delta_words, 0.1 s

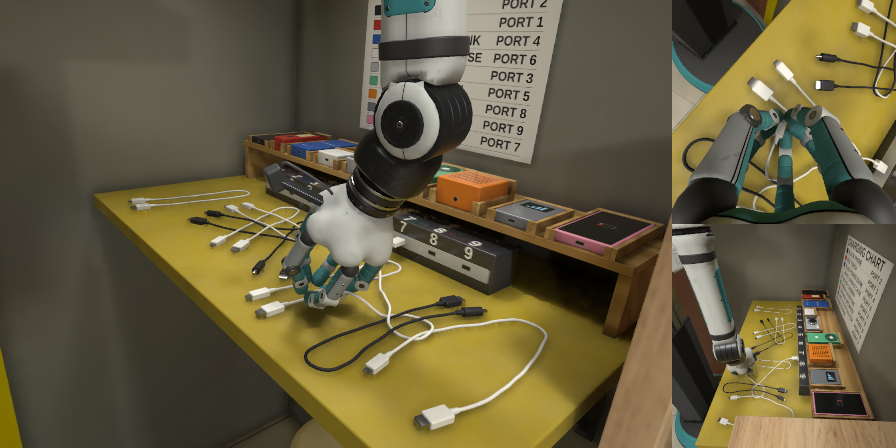R -13 263 514, -37 86 35, 84 15 52, 15, tips 0 -15 147, 14 -5 147, 9 11 147, -8 15 148, -15 -7 147. Base. Camera 300, 2 34 94, 100 -5 0

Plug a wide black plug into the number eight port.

R left 9 down 4 near 14 tipnear 1 ccw 8 tipleft 1 close 15t500500500i500500500m500500500r498482493l507514494 B500500500
